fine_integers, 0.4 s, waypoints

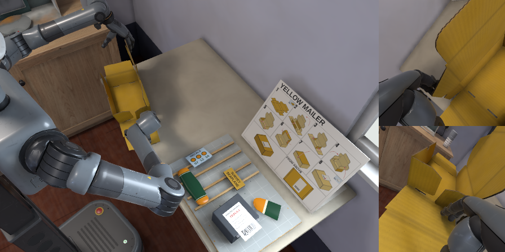R 468 -20 866, 3 2 -100, 56 83 3, 96, tips 17 -12 122, 29 105 124, 6 107 125, -18 107 121. L 601 323 1036, -24 18 -95, -78 54 30, 96, tips 17 13 122, 29 -105 124, 6 -107 124, -18 -107 121. Base. Camera 21 -731 2019, 41 42 -81, 71 -70 0
46789,-1970,86630,9196,29793,415,9600,1700,-1197,12159,2900,10539,12370,560,10722,12461,-1800,10710,12101,60092,32288,103611,13795,-26434,-4089,9600,1704,1332,12173,2893,-10465,12353,560,-10674,12440,-1798,-10683,12079,0,0,0

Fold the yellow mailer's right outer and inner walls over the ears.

46722,-2250,85034,9466,29950,-157,9600,1976,-852,12264,2869,10646,12359,560,10971,12546,-1769,10734,12124,60363,32396,103355,13763,-26409,-4101,9595,1711,1342,12171,2764,-9279,12641,560,-10677,12436,-1771,-10689,12075,3,1,2
